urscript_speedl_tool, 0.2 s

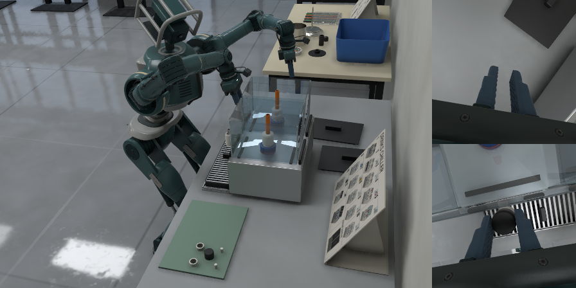R 37 918 1680, 30 95 -9, -28 -1 -96, 30. L 273 915 1933, 13 99 -4, -3 -3 -100, 18. Base. Camera 1158, -4 55 84, 100 7 0

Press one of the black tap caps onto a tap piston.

speedl(in_tool([-0.002, -0.003, 0.014, 0.00, 0.00, 0.00]), a=5) # right
rq_move(255) # right
speedl(in_tool([0.000, 0.000, 0.000, 0.00, 0.00, 0.00]), a=5) # left
rq_move(214) # left
set_base([0.000, 0.000, 0.00])
